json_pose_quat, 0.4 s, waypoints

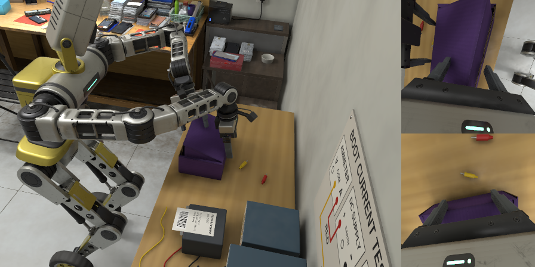R 601 1 82, 21 0 -98, -2 -100 0, 100. L 459 41 105, 35 -35 -87, -92 2 -38, 78. Base. Camera 620 -899 878, -11 76 -65, 98 19 5
{"right": {"position": [0.601, 0.001, 0.082], "rotation": [0.001, -0.994, 0.011, -0.105], "gripper": 0.100}, "left": {"position": [0.459, 0.041, 0.105], "rotation": [0.012, -0.650, 0.715, -0.257], "gripper": 0.078}, "base": [0.000, 0.000, 0.000]}

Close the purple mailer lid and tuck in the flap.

{"right": {"position": [0.577, -0.049, 0.134], "rotation": [0.086, -0.991, 0.018, -0.102]}, "left": {"position": [0.454, 0.042, 0.079], "rotation": [0.009, -0.651, 0.716, -0.252]}}
